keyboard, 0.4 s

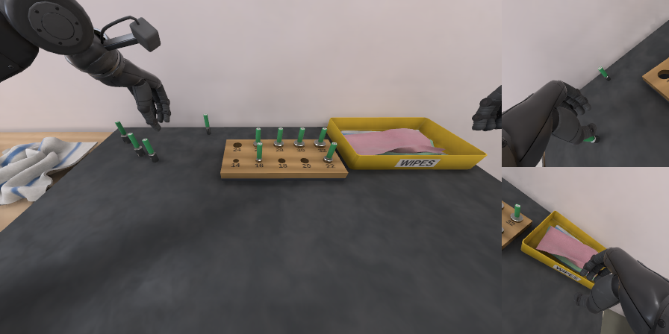R 417 147 248, 0 100 0, 5 0 100, 31, tips 15 24 124, 21 70 125, 4 70 125, -13 71 122, -28 72 109. L -217 192 367, 1 100 0, -4 0 -100, 24, tips 15 -27 124, 21 -66 125, 4 -66 125, -13 -67 121, -28 -68 109. Base. Head 0 22. Camera 306, 0 68 73, 100 0 0

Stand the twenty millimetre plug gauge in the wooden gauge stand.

R> x1 L> a57 f7 w8 q2 x1
